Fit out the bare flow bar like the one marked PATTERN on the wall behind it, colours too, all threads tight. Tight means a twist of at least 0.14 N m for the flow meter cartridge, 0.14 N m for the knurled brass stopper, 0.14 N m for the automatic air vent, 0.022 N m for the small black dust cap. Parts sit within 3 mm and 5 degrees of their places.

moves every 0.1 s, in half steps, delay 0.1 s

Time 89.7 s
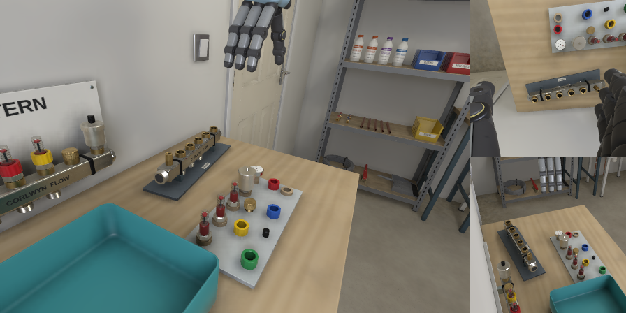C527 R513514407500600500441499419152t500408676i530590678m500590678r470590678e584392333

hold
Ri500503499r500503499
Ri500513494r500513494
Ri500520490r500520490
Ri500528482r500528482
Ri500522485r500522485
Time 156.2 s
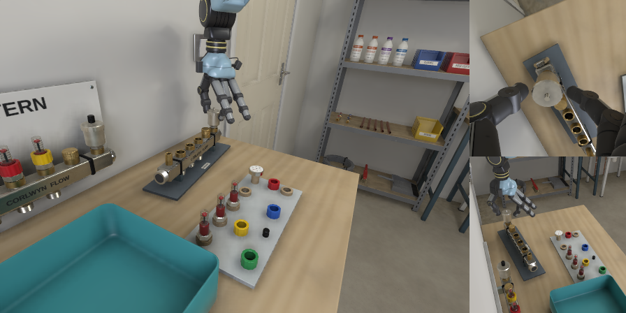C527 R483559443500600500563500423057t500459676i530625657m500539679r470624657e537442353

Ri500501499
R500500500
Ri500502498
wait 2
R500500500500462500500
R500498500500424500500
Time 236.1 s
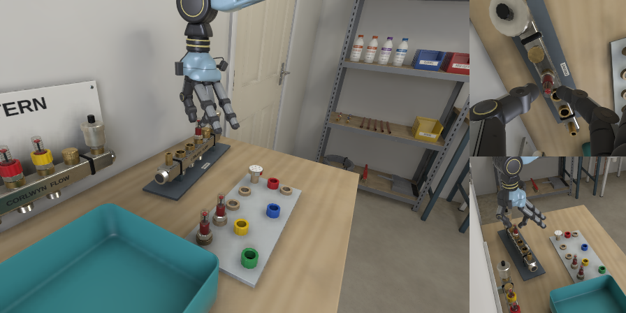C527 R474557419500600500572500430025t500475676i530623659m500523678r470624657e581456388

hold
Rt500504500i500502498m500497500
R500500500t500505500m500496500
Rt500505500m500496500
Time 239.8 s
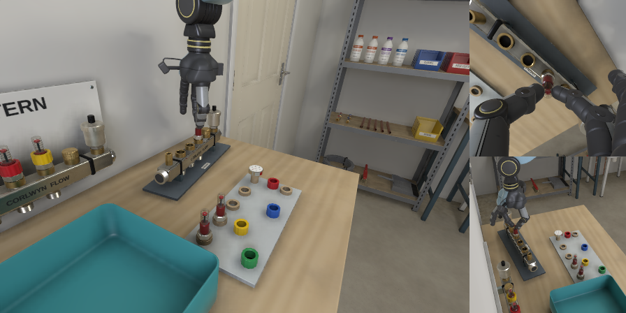C527 R474558418500600500467500594009t500483675i530595676m500516677r470594677e551429356

hold
Rt500507498m500491497
Rt500501500m500499500
Rt500499500m500501500
hold
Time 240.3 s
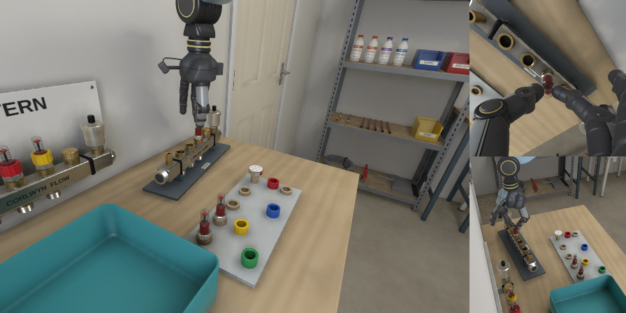C527 R474558418500600500467500594011t500482676i530595676m500517678r470594677e551429356

Rt500499499m500500499
Rm500501499
Rt500495500m500504500
Rt500494500i500514492m500506500r500515492
Ri500517491m500504500r500517491
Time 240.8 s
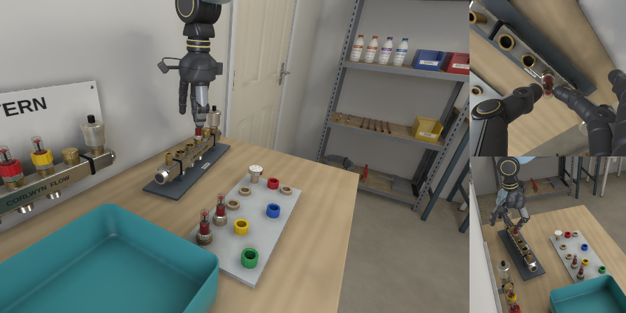C527 R474558418500600500467500594017t500479676i530595676m500520677r470595677e551429356

Rt500497500i500517490m500502500r500517490
R501500502500482500500t500499500i500515490r500515490e510502510
R500498500500446500500i500513490r500512491
R500496500500416500500i500511492r500511491
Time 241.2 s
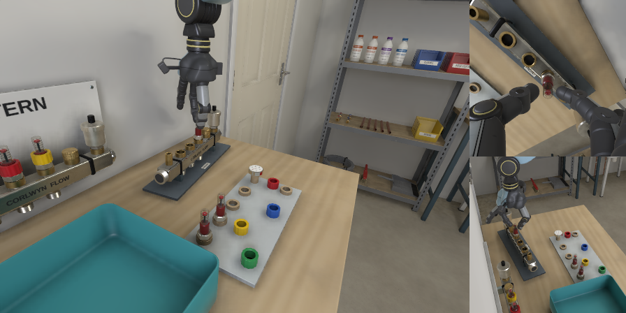C527 R474558418500600500458500591024t500475676i530616664m500523677r470616664e552429357

R500496500500404500500
R500498500500404500500
R500498500499404498500i500501499r500503497
R500496500499404498500e530514530
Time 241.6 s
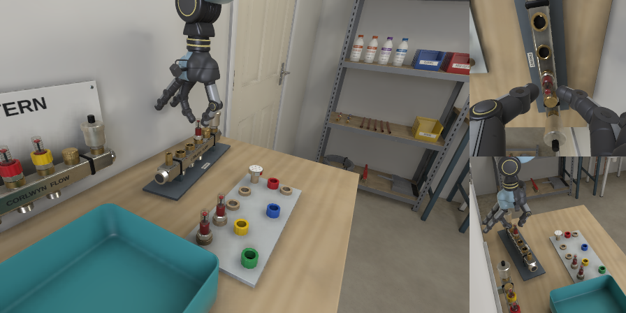C527 R474557418500600500410500544024t500475676i530624657m500523677r470622659e557430362

R500496500500404500500
R500498500500404500500r500504496
R500498500500404500500
R500500500500404500500
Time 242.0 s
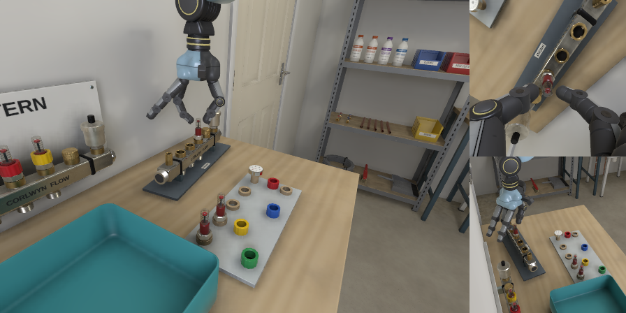C527 R474557418500600500403500475024t500475676i530625657m500523677r470622659e563433368

R500500500500404500500
R500502500500404500500e524524529
R500500500500406500500
R501500502499408498500
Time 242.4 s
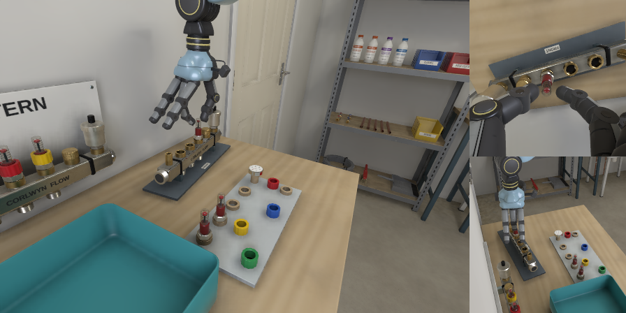C527 R474557418500600500442500418024t500475676i530625657m500523677r470622659e568437373

R500502500500408500500
R499504498500408500500
R500504500500408500500e520524525
R500502500500408500500
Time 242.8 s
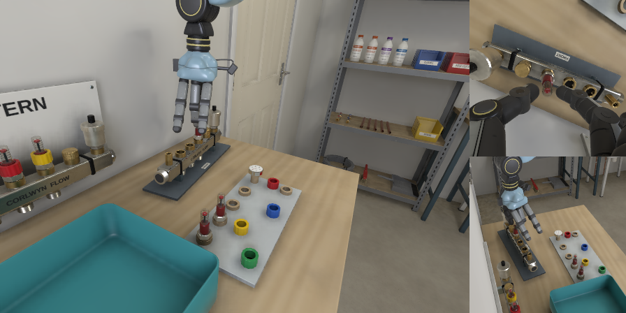C527 R474557418500600500505500400024t500475676i530625657m500523677r470622659e572441378

R500504500500408500500
R500504497500408500500e525542531
R499502498500422500500e535556539
R501502502500456500500
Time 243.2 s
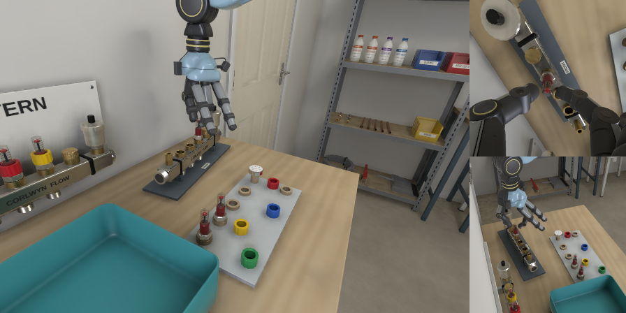C527 R474557418500600500566500425024t500475676i530625657m500523677r470622659e576447383

hold
hold
Rt500502500m500499500r500503497
Rt500505500m500497500
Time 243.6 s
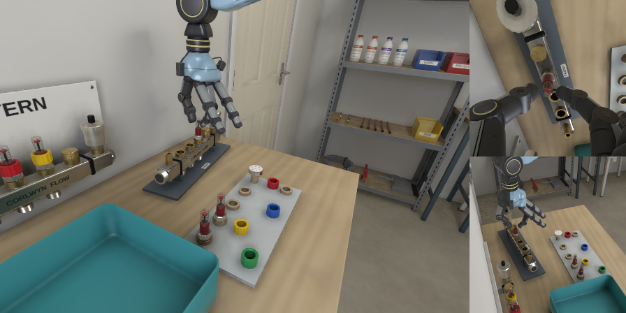C527 R474558418500600500575500433024t500475676i530625657m500523677r470622659e579452386

hold
R500500500t500504500m500496500r500503497
Rt500504500
Rt500504500m500496500
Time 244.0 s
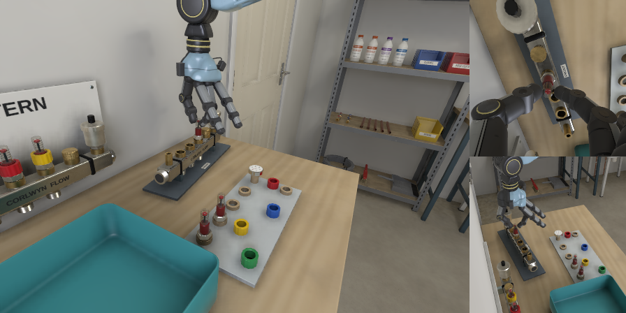C527 R474558418500600500574500433016t500480676i530625657m500519677r470621660e579452386

Rt500504500
Rt500499500m500496500
Rt500503499i500499501m500497499
Rt500507497i500494505m500490496r500500499
Rt500512495i500493506m500485493r500496503
Ri500493506m500485493r500493505
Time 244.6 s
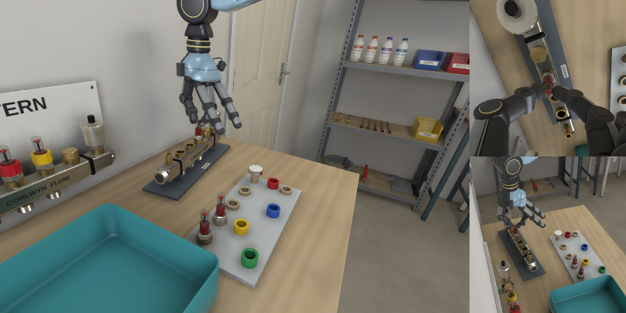C527 R474558419500600500574500433011t500482676i530622659m500516677r470619662e579452386

R500498500500512500500t500511496i500492506m500485494r500494504
R500498500500546500500i500492506r500497502e482468478
R502498499500576500500i500492506r500499500
R500498497500590500500i500492505
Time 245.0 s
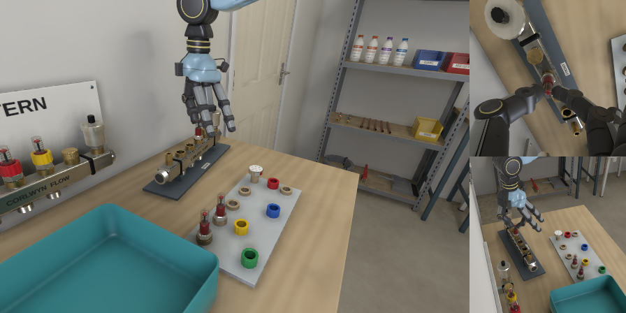C527 R474558419500600500559500419010t500483675i530613666m500516677r470606671e578450385

R500498500500592500500i500492505
R500498500500592500500i500493504r500504497
R500498497500592500500i500493504e485480481
R500500497500592500500
